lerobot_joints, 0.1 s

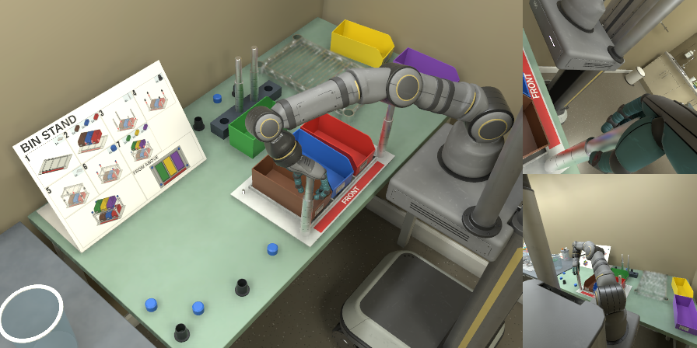R joints -44 58 34 44 -3 111 -135, 262 405 170, 0 0 -100, -91 -42 0, 25, tips 13 21 104, 18 58 105, 3 58 105. Torso joints 580. Base. Camera -198 1104 1146, 44 -51 -74, -75 -66 1
{"j1.pos": -44.2, "j2.pos": 58.4, "j3.pos": 33.7, "j4.pos": 43.9, "j5.pos": -2.8, "j6.pos": 110.5, "j7.pos": -134.7, "grip.pos": 31, "thumb_x.pos": 12.5, "thumb_y.pos": 20.7, "thumb_z.pos": 104.4, "index_x.pos": 17.7, "index_y.pos": 58.4, "index_z.pos": 105.0, "middle_x.pos": 3.0, "middle_y.pos": 58.4, "middle_z.pos": 105.1, "t1.pos": 579.8, "forward.pos": 0.0, "left.pos": 0.0, "turn_left.pos": 0.0}

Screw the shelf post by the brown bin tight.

{"j1.pos": -44.3, "j2.pos": 58.6, "j3.pos": 33.7, "j4.pos": 43.7, "j5.pos": -2.8, "j6.pos": 110.6, "j7.pos": -134.6, "grip.pos": 25, "thumb_x.pos": 12.5, "thumb_y.pos": 24.7, "thumb_z.pos": 104.4, "index_x.pos": 17.7, "index_y.pos": 55.4, "index_z.pos": 105.0, "middle_x.pos": 3.0, "middle_y.pos": 54.9, "middle_z.pos": 105.1, "t1.pos": 579.8, "forward.pos": 0.0, "left.pos": 0.0, "turn_left.pos": 0.0}
